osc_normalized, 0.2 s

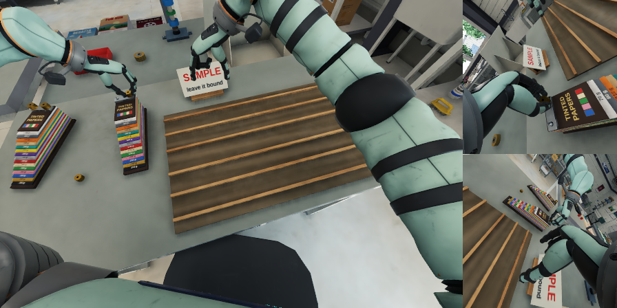R 544 133 152, 0 0 -100, -16 99 0, 50, tips 13 -3 104, 12 82 105, 5 36 62. L 526 389 93, -1 1 -100, -69 72 1, 10, tips 13 -28 104, 20 -51 105, 5 -51 105. Base. Head 9 49. Camera 177 14 424, 48 10 -87, 15 -99 -3

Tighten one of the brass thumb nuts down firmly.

[0.000, 0.000, 0.000, 0.000, 0.000, 0.000, -0.23, 0.000, 0.000, 0.000, 0.000, 0.000, 0.000, 0.000, 0.000, 0.000, 0.003, 0.005, -0.001, -0.008, 0.000, -0.617, 1.00, -0.001, -0.011, -0.012, 0.000, 0.007, -0.006, -0.002, 0.006, -0.005, 0.000, 0.000, 0.000, 0.000, 0.000]
